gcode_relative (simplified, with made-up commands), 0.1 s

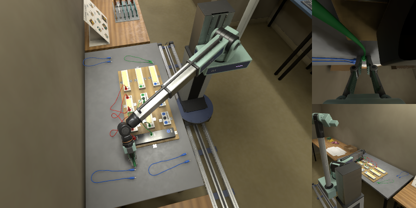R 624 -740 19, 69 7 -72, -10 100 0, 12. Base. Camera 881 -663 1096, -50 12 -86, 22 98 0

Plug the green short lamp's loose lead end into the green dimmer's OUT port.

G91 G1 X-0.6 Y0.1 Z5.4 A-1.0 B0.2 C1.0 S0.0
